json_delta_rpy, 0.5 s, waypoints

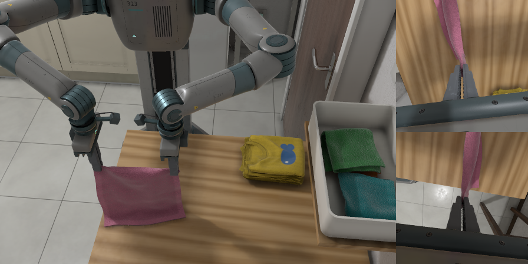R 646 -127 223, 1 1 -100, 100 -5 1, 4. L 656 104 221, 1 0 -100, -100 5 -1, 6. Base. Camera 1389 198 1184, -68 -2 -74, -2 100 -1

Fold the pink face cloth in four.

{"right": {"position": {"x": -79.9, "y": -24.4, "z": -68.2}, "rotation": {"roll": -0.8, "pitch": -10.5, "yaw": -1.3}, "grip": 0.01}, "left": {"position": {"x": -75.1, "y": -24.5, "z": -68.5}, "rotation": {"roll": -0.8, "pitch": -10.5, "yaw": -1.2}, "grip": 0.06}}
